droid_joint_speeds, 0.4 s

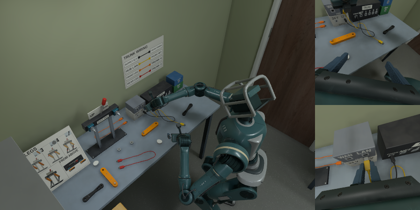R joints 87 14 -94 59 -131 71 77, 710 -142 112, 62 -26 -74, -39 -92 -1, 16. L joints 35 35 -36 134 -124 78 2, 400 41 146, 40 -65 -64, -88 -46 -8, 110. Torso joints 296. Base. Camera 114 1048 1443, 28 -66 -70, -92 -38 -1

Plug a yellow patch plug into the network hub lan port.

[-0.01, -0.07, 0.02, -0.21, 0.03, -0.09, -0.12, 1.00, 0.00, 0.00, 0.00, 0.00, 0.00, 0.00, 0.00, 0.00, 0.000, 0.000, 0.000, 0.000]
